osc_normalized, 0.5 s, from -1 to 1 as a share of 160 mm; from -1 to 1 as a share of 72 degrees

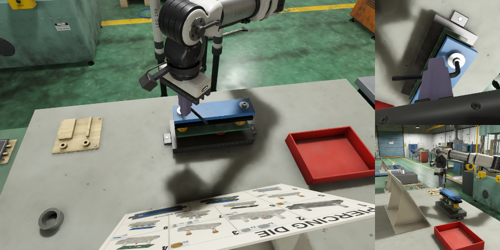R 798 -114 166, -1 1 -100, -78 -63 0, 0. Base. Camera 1161 -160 568, -61 9 -78, 15 99 -1

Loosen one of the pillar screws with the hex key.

[-0.217, 0.141, 0.002, 0.002, 0.000, -0.109, 0.99, 0.000, 0.000, 0.000]
